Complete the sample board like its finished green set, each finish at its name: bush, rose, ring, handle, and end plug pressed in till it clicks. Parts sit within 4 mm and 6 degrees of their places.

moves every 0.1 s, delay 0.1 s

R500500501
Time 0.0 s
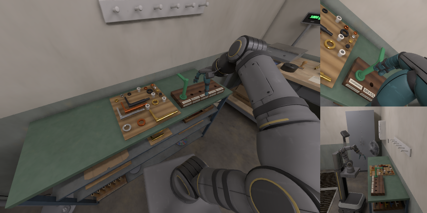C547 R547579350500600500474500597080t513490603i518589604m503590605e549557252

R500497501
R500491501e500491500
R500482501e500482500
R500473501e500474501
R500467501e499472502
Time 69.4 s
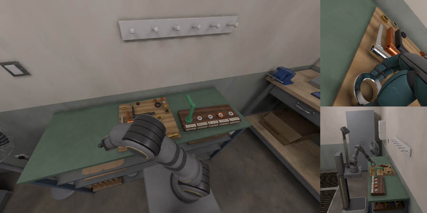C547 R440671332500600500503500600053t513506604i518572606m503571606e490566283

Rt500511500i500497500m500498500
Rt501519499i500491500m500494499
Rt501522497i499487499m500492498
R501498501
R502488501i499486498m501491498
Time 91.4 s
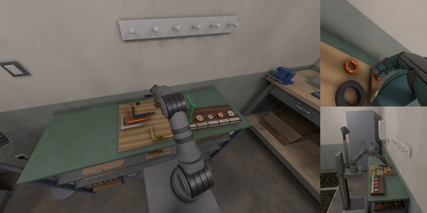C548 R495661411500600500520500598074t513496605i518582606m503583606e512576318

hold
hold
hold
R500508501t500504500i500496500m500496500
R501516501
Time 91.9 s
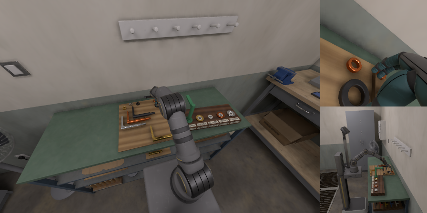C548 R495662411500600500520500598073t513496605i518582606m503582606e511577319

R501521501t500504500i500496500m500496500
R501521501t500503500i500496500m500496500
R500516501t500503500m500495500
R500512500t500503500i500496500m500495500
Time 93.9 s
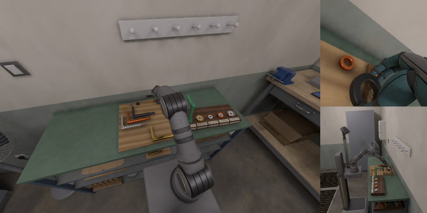C548 R500658411500600500522500597049t513507605i519569605m503568605e512576318

R550451496499507500500
R552452497500507500500
R553452496500507500500
R553452496500508500500
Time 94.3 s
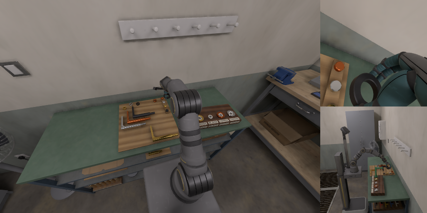C548 R516642410500600500530500595049t513507605i519569605m503568605e520567312

R553451496500508500500
R553453496500508500500
R556458493500508500500
R559466490500508500500
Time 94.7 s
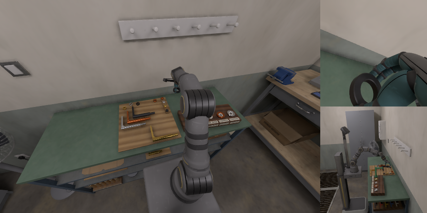C548 R533626408500600500538500592049t513507605i519569605m503568605e527562307

R562481484499508500500
R563495480499508500500
R562509475500508500500
R559519471500508500500
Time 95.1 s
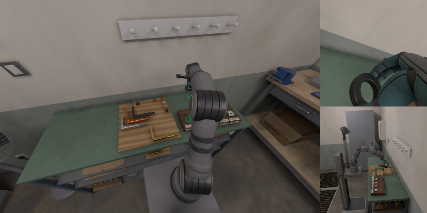C548 R554621403500600500547500588049t513507605i519569605m503568605e532560303

R554528467500508500500
R549534465500508499500
R545537463500509499500
R543540462500509500500
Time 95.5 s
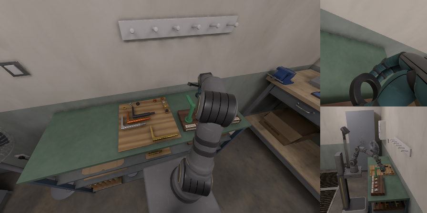C548 R571630392500600500555500584049t513507605i519569605m503568605e536558298

R543540462499508500500
R542541463499508500500
R540540465499508500500
R534540469500507500500
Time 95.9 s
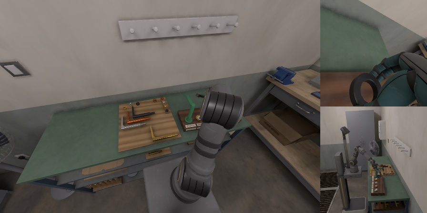C547 R586644379500600500562500578049t513507605i519569605m503568605e539558297

R524536478500505500500
R514530487
R506519495
hold
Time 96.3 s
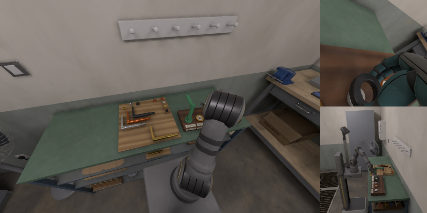C547 R593656372500600500567500575049t513507605i519569605m503568605e542560300

hold
R500500500
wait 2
R500503500
R500507500499500499500
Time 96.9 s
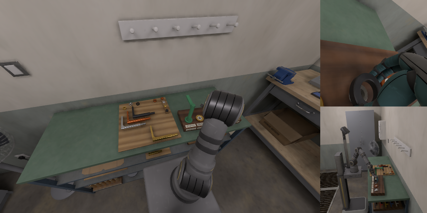C548 R594657372500600500567500575049t513507605i519569605m503568605e543561301

R500509500
R500508501
R500507501
R500507500
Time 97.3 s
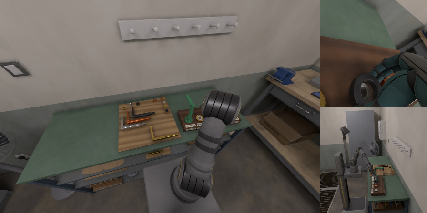C548 R594660372501600499567500575049t513507605i519569605m503568605e542562303

R499507500t502522497i498487498
R499505500
R500503500
hold
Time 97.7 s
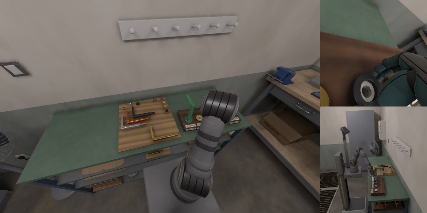C548 R593662372501600499567500575049t514507605i518569605m503568605e543563305

hold
hold
Rt500516498i500490499m500494499
Rt500506500i500497500m500498500
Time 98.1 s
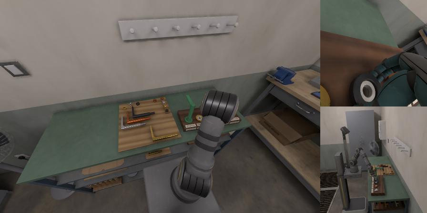C548 R594663372501600499567500575049t514507605i517569605m503568605e543563305

Rt500499500i500501500m500501500
Rt500499500i500501500m500501500
Rt500498500i500502500m500502500
R499497500t500498500i500502500m500502500
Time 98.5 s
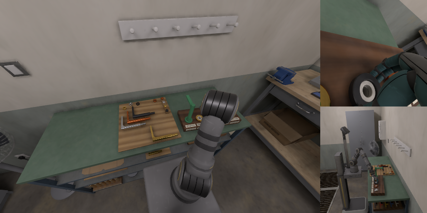C548 R594663372501600499567500575053t514505605i518571605m503570605e543563305

R499488501t500495500i500507500m500507500
R498477501t499494500i500508500m500509500
R494465504500498500500t499497500i500506500
R487458507500496500500t499499500e497486475
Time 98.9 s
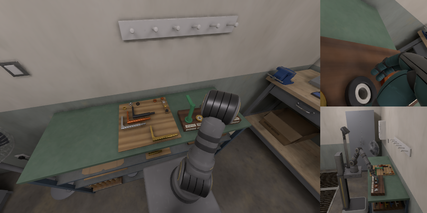C548 R593658372501600499567500575065t514499605i518578605m503577606e542562303

R477452513500493500500
R469449518500490500500
R463447522500488500500
R460447524500488500500
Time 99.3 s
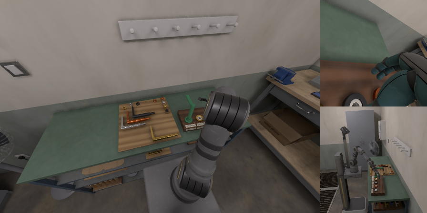C547 R586642377501600499560500580067t513499605i518579605m503579605e540557295

R459448524500488501500
R458449524500488501500
R454454525500487501500
R449462526500486500500
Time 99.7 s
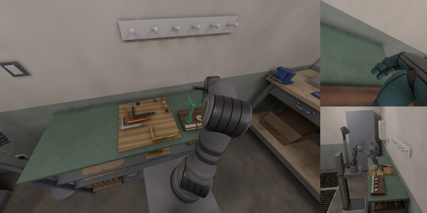C547 R572625385501600500549500587067t513499605i518579605m503579605e537555290

R443476527500486500500
R439489527500486500500
R437503526500487501500
R437513526500487501500
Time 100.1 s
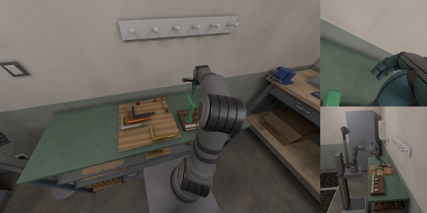C547 R553617394501600500534500594067t513499605i518579605m503579605e535555292

R438520526500488501500
R440525526500488500500
R443530526500488500500
R445534526501488500500
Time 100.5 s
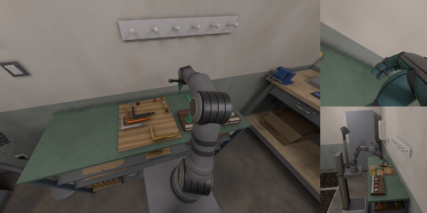C547 R533624402501600499520501598067t513499605i518579605m503579605e532558299

R446537526501488501500
R447538526501488501500
R447539526500488501500
R448539526500488500500
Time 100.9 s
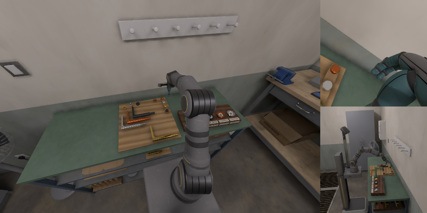C548 R515636411500600499507501600067t513499605i518579605m503579605e529564310

R448539526501488500500
R449539526501488500500
R453539524501489501500
R459539521501490501500
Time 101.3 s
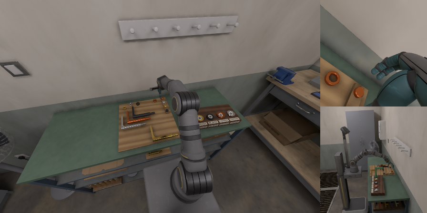C548 R498649420501600499493501600067t513499605i518579605m503579605e523576321

R472536515
R484531508
R494520504
R499510501
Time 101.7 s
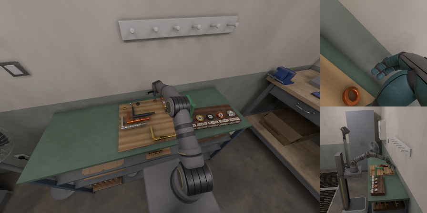C548 R489661424500600500486500599067t513499605i518579605m503579605e519588328

R501503500500500500500
hold
R501500500
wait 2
R500507500t500504500i500495500m500495500
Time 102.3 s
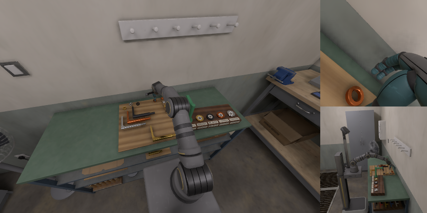C548 R488662425500600500486500599067t513499605i518579605m503579605e518590329

R501515500
R501521500t500504500i500495500
R501520500t500504500i500495500m500495500
R500516500t499504500i500495500m500495500
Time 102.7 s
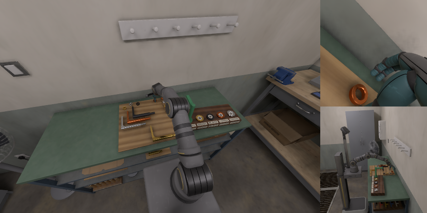C548 R489666425500600500486500599059t513503605i518574605m503575605e518592329

R500511500t499504500i500495500m500495500
R500506500t500504500i500495500m500495500
Rt500504500i500495500m500495500
Rt500504500i500495500m500495500
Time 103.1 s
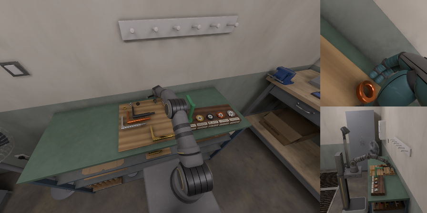C548 R488671425500600500486500599049t513507605i518568605m503569605e517594330

Rt500504500i500495500m500495500
R501500500t500504500i500495500m500495500
Rt500504500i500495500m500495500
Rt500505500i500495500m500495500
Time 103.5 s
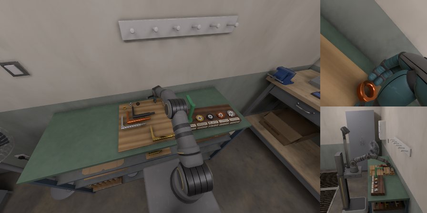C548 R488671425500600500486500599038t513512605i517562605m503563605e517594330

Rt500505500i500495500m500494500
Rt500505500i500495500m500495500
Rt500505500i500495500m500494500
Rt500500499i501500500m500494500
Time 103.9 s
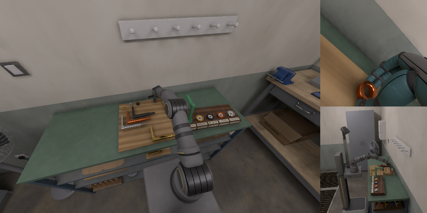C548 R488671425500600500486500599028t513516605i518557606m503557606e517594330

Rt500505499i500497499m500498499
Rt501512498i500493498m500498499
Rt501519496i499489497m501496498
Rm501495498
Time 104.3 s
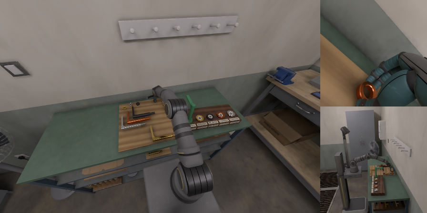C548 R488671425500600500486500599026t513517604i518556605m503556605e517594330

Rt501518496i499489497m501494498
hold
R500498500
R501489500
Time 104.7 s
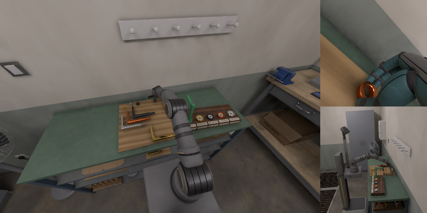C548 R488671425500600500486500599025t513518605i518555605m504556605e517594330

R504477500
R514464500501503500500
R527456499501507501500
R541456497501511501500
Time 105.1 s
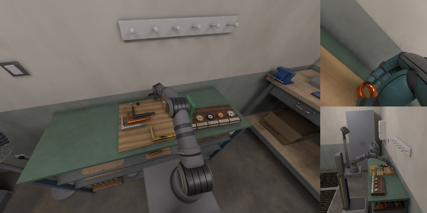C548 R491664425500600500487500599025t513518605i518555605m504556606e518591329

R551460497501513502500
R557464496502514502500
R559465496502515502500
R560466496502515501500
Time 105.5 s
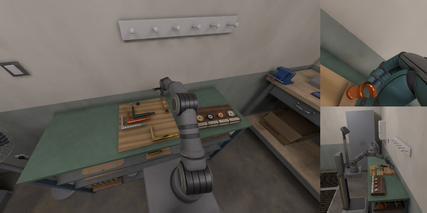C548 R507651424498600502502498600025t513518605i518555605m504556606e524580324

R560466497501515501500e520482486
R560466497501515502500
R560466496502515502500
R560468494502516502500
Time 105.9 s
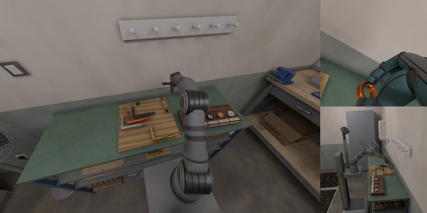C548 R527639423497600505519496598025t513518605i518555605m504556606e530573319

R561471491502515501500
R562476487500511500500
R563481483497507499500
R562488479495504498500
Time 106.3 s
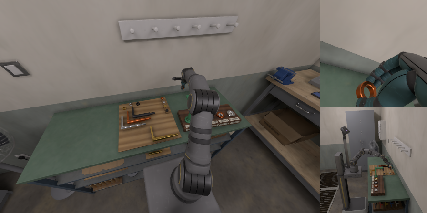C548 R547630419496600507534495594025t513518605i518555605m504556606e535569314

R561495475495503497500
R559501471495503497500
R558507468496504498500
R556513466497507499500
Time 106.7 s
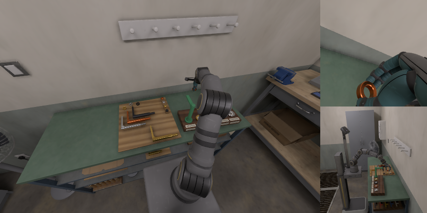C548 R567629410499600502538499593025t513518605i518555605m504556606e542566310

R554519464499509500500
R552523463499511500500
R550526462500511500500
R549527462499511499500
